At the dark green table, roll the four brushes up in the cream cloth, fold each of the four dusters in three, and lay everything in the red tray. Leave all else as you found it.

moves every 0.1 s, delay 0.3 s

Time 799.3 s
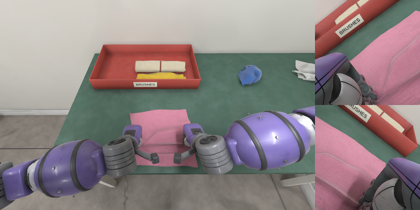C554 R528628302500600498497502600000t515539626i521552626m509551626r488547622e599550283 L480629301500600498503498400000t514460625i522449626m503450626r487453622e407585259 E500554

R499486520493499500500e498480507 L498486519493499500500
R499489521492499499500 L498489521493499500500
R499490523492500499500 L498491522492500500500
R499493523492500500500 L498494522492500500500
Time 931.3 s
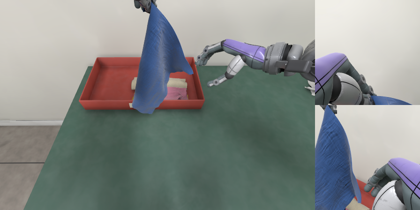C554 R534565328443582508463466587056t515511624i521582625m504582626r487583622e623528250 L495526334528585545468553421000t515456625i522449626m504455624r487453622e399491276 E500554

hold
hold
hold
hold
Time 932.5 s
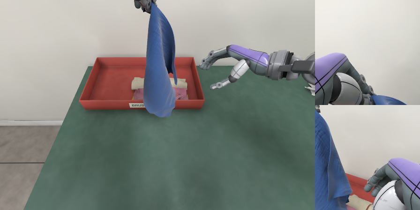C554 R538569328433574502473473592056t515511624i521582625m504582626r487583622e623529248 L495526334528585545468553421000t515456625i522449626m504455624r487453622e399491276 E500554

R502516500491506512500
R501516501493507512500
R501518502494508512500
R500518503494508512500
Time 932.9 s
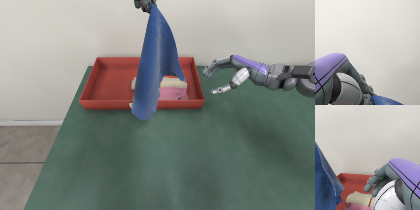C554 R540575328420560498485484598056t515511624i521582625m504582626r487583622e623533246 L495526334528585545468553421000t515456625i522449626m504455624r487453622e399491276 E500554

R499518503495508511500
R499516503495507510500
R500516503495506509500
R499517503495507509500
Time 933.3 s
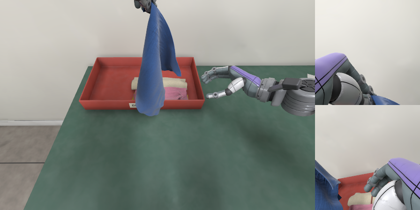C554 R540581329412548502497490599056t515511624i521582625m504582625r487583622e623538246 L495526334528585545468553421000t515456625i522449626m504455624r487453622e399491276 E500554

R499517504496507509500
R499514503497505508500
R499509502498503505500
R499504501499502502500
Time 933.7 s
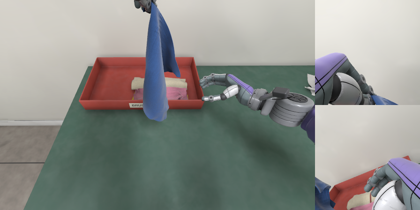C554 R539588331407535509509497600056t515511624i521582625m504582626r487583622e621551243 L495526334528585545468553421000t515456625i522449626m504455624r487453622e399491276 E500554

hold
hold
hold
hold
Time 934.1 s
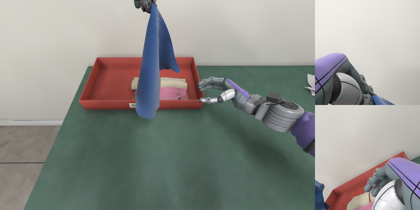C554 R539591331406531512512500599056t515511624i521582625m504582625r487583622e619556242 L495526334528585545468553421000t515456625i522449626m504455624r487453622e399491276 E500554

hold
hold
hold
hold
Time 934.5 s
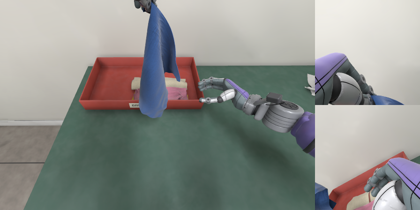C554 R539591331406531512512500599056t515511624i521582625m504582626r487583622e619556242 L495526334528585545468553421000t515456625i522449626m504455624r487453622e399491276 E500554

hold
hold
hold
hold
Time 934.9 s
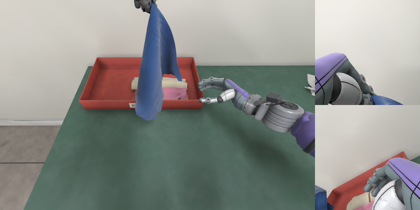C554 R539591331406531512512500599056t515511624i521582625m504582626r487583622e619556242 L495526334528585545468553421000t515456625i522449626m504455624r487453622e399491276 E500554

hold
hold
hold
hold
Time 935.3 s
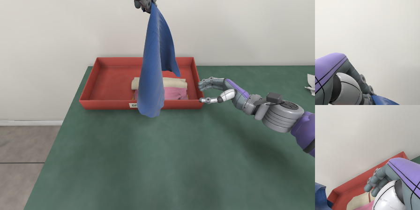C554 R539591331406531512512500599056t515511624i521582625m504582625r487583622e619556242 L495526334528585545468553421000t515456625i522449626m504455624r487453622e399491276 E500554

hold
hold
hold
hold
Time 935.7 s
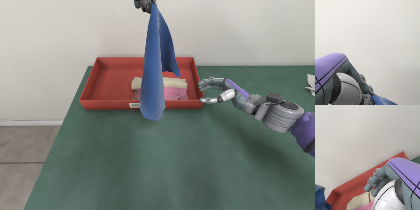C554 R539591331406531512512500599056t515511624i521582625m504582625r487583622e619556242 L495526334528585545468553421000t515456625i522449626m504455624r487453622e399491276 E500554

hold
hold
hold
hold
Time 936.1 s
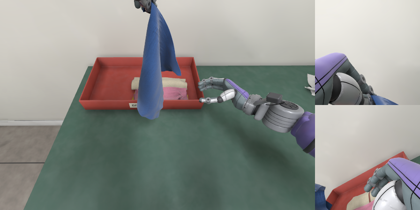C554 R539591331406531512512500599056t515511624i521582625m504582626r487583622e619556242 L495526334528585545468553421000t515456625i522449626m504455624r487453622e399491276 E500554

hold
hold
hold
hold
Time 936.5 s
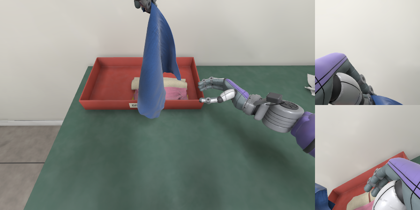C554 R539591331406531512512500599056t515511624i521582625m504582626r487583622e619556242 L495526334528585545468553421000t515456625i522449626m504455624r487453622e399491276 E500554

hold
hold
hold
hold
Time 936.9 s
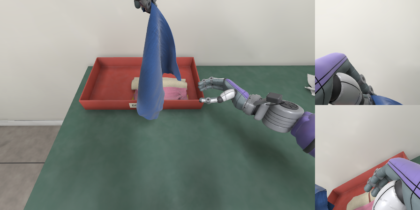C554 R539591331406531512512500599056t515511624i521582625m504582625r487583622e619556242 L495526334528585545468553421000t515456625i522449626m504455624r487453622e399491276 E500554

hold
hold
hold
hold
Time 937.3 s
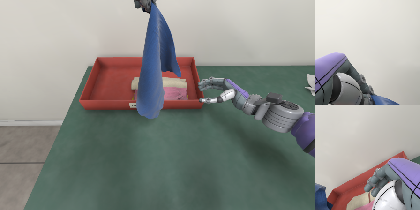C554 R539591331406531512512500599056t515511624i521582625m504582625r487583622e619556242 L495526334528585545468553421000t515456625i522449626m504455624r487453622e399491276 E500554

hold
hold
hold
hold
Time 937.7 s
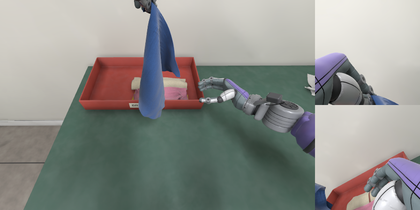C554 R539591331406531512512500599056t515511624i521582625m504582625r487583622e619556242 L495526334528585545468553421000t515456625i522449626m504455624r487453622e399491276 E500554

hold
hold
hold
hold
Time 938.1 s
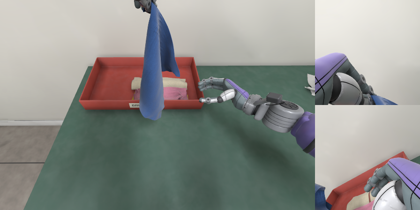C554 R539591331406531512512500599056t515511624i521582625m504582625r487583622e619556242 L495526334528585545468553421000t515456625i522449626m504455624r487453622e399491276 E500554

R499496501t500504500i500497500m500497500r500497500 L500500500500498500500
R498491503499500498500t500506500i500495500m500495500r500495500 L500500501500496500500
R496485506499500497500i500495500m500495500r500495500 L500500502500494500500
R496482507499501496500t500504500i500498500m500499500r500496500 L501501502500493500500
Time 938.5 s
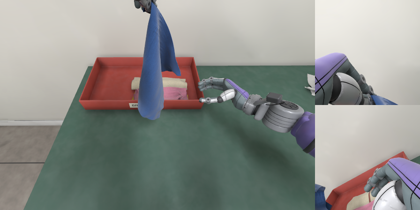C554 R539590331406531512512500599054t515512624i521581625m504581626r487582622e619555242 L495526334528585546469553421000t515456625i522449626m504455624r487453622e400491276 E500554

R496482507500501496500t501514498i500492499m500496499 L501501502500493501500
R496483506500501497500t500502500i500498500m500499500 L501500502500493501500
R496484506499500497500t500509498i500494499m500495499 L501500502500493500500e510499508
R496485506499500497500t499494500i500503500m500500501 L501500502500493500500
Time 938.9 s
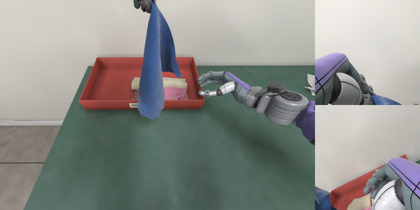C554 R537584334407535512513501599044t515518624i521576625m504577625r487577622e621549246 L495527335524585548475553419000t515456625i522449626m504455624r487453622e402490278 E500554

R496485506500501496500m500501500 L500500502501493500500e509500508
R495484506500501497500t500493501i500504501 L500499502501492500500
R494482507500501497500t500497501 L501501501500492500500
R493483507499501497500 L501500502500492500500
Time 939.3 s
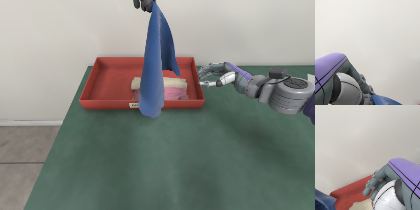C554 R536578336409539512514501599036t515523623i521573625m504574625r487576622e622539251 L495526336519585550483553417000t515455625i522448626m504456624r487453622e406489280 E500554

R492483507499501496500 L501500503500492500500
R493484507499501496500 L501499503500492500500
R494486506500502497500 L501500502500493500500
R495489504 L501500501500495500500m501508495
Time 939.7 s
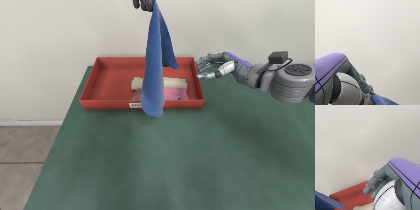C554 R533571339411543514515501599043t515518624i521576626m504576625r487576622e620528257 L495526337513584552493553416000t516454625i523448626m504456624r487453622e411487283 E500554

R496493503500501499500 L500500501500496500500
R498496502
hold
hold
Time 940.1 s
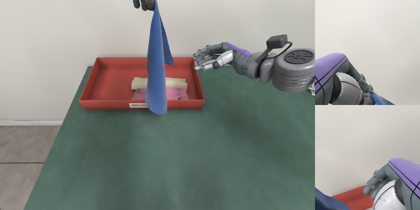C554 R531566341413546515517500598043t515518625i521576626m504576625r487576622e618517262 L495527337508585553500553415000t516454625i523447626m505458623r487453622e416485285 E500554

hold
hold
hold
hold
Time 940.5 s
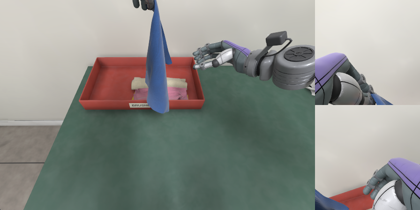C554 R531565342413546515518501598043t515518625i521576626m504576625r487576622e617515262 L495526338508585553501553415000t516454625i523447626m505458624r487453622e417485286 E500554

hold
hold
hold
hold
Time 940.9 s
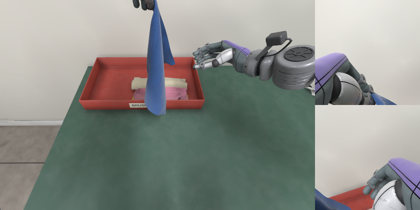C554 R530565342413546515518501598043t515518625i521576626m504576625r487576622e617515262 L495526338508585553501553415000t516454625i523447626m505458623r487453622e417485286 E500554

hold
hold
hold
hold
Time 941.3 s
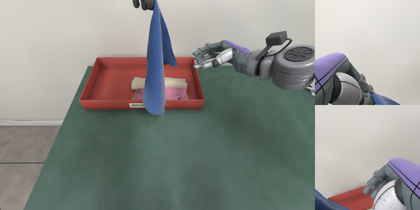C554 R531565342413546515518501598043t515518625i521576626m504576625r487576622e617515262 L495526338508585553501553415000t516454625i523447626m505458623r487453622e417485286 E500554

hold
hold
hold
hold
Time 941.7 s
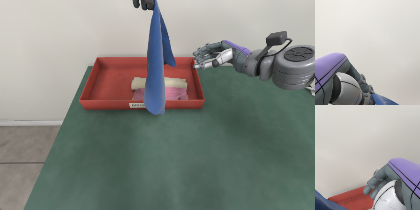C554 R531565342413546515518501598043t515518625i521576626m504576625r487576622e617515262 L495526338508585553501553415000t516454625i523447626m505458623r487453622e417485286 E500554

hold
hold
hold
hold
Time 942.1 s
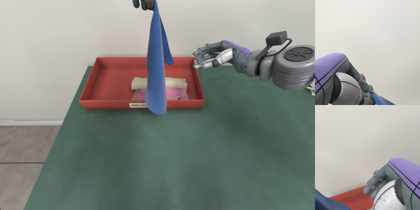C554 R531565342413546515518501598043t515518625i521576626m504576625r487576622e617515262 L495526338508585553501553415000t516454625i523447626m505458623r487453622e417485286 E500554

hold
hold
hold
hold
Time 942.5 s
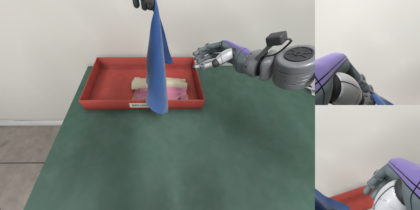C554 R531565342413546515518501598043t515518625i521576626m504576625r487576622e617515262 L495526338508585553501553415000t516454625i523447626m505458624r487453622e417485286 E500554

hold
hold
hold
hold
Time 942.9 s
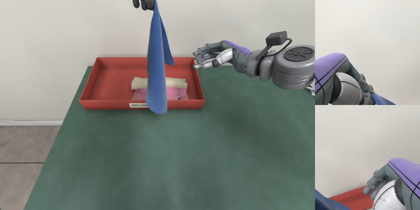C554 R531565342413546515518501598043t515518625i521576626m504576625r487576622e617515262 L495526338508585553501553415000t516454625i523447626m505458623r487453622e417485286 E500554

hold
hold
hold
hold
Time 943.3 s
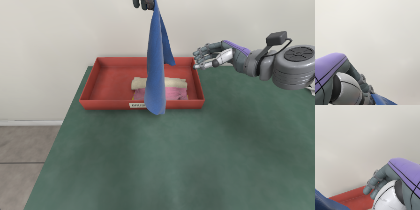C554 R531565342413546515518501598043t515518625i521576626m504576625r487576622e617515262 L495526338508585553501553415000t516454625i523447626m505458623r487453622e417485286 E500554

hold
hold
hold
hold
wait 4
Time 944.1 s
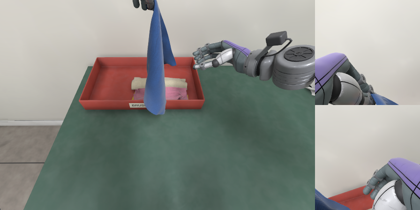C554 R531565342413546515518501598043t515518625i521576626m504576625r487576622e617515262 L495526338508585553501553415000t516454625i523447626m505458623r487453622e417485286 E500554

hold
hold
hold
hold
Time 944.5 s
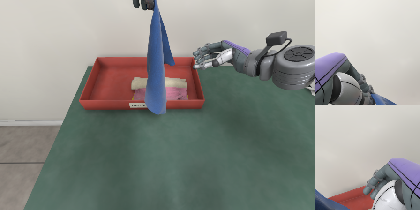C554 R531565342413546515518501598043t515518625i521576626m504576625r487576622e617515262 L495526338508585553501553415000t516454625i523447626m505458623r487453622e417485286 E500554

hold
hold
hold
hold
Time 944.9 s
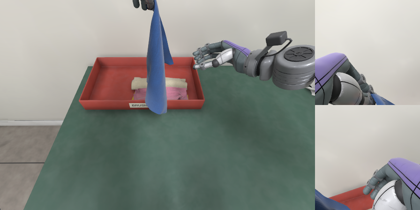C554 R531565342413546515518501598043t515518625i521576626m504576625r487576622e617515262 L495526338508585553501553415000t516454625i523447626m505458623r487453622e417485286 E500554

hold
hold
hold
hold
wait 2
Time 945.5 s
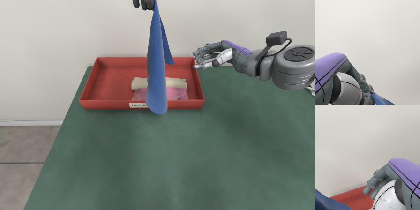C554 R531565342413546515518501598043t515518625i521576626m504576625r487576622e617515262 L495526338508585553501553415000t516454625i523447626m505458623r487453622e417485286 E500554

hold
hold
hold
hold
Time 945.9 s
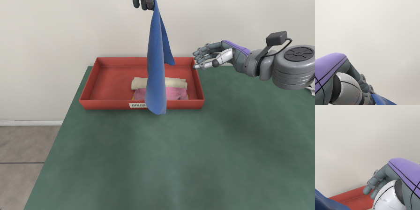C554 R531565342413546515518501598043t515518625i521576626m504576625r487576622e617515262 L495526338508585553501553415000t516454625i523447626m505458623r487453622e417485286 E500554

hold
hold
R496500503500500499500
R492500506500500497500
R488500509500500496500 L500500500
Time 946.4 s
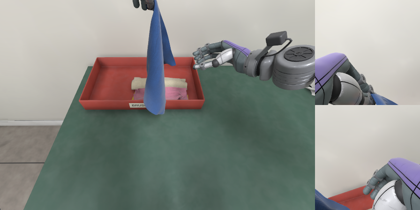C554 R531565342413546515518501598043t515518625i521576626m504576625r487576622e617515262 L495526338508585553501553415000t516454625i523447626m505458623r487453622e417485286 E500554

R484501511499500496500
R481502510499500496500
R481503508500500496500
R481505506500500496500
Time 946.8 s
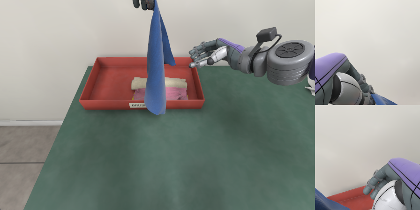C554 R527566344415550515518500598043t515518625i521576626m504576625r487576622e614511267 L495526337508585553501553415000t516454625i523447626m505458623r487453622e417485286 E500554

R481507505
R483508503499500498500
R486509502
R490506501500500499500
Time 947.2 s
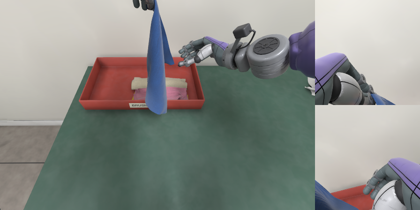C554 R519567348417554515517500599043t515518625i521576626m504576625r487576622e605504276 L495526337508585553501553415000t516454625i523447626m505458623r487453622e417485286 E500554

R493505500500500499500
R496502500
hold
hold
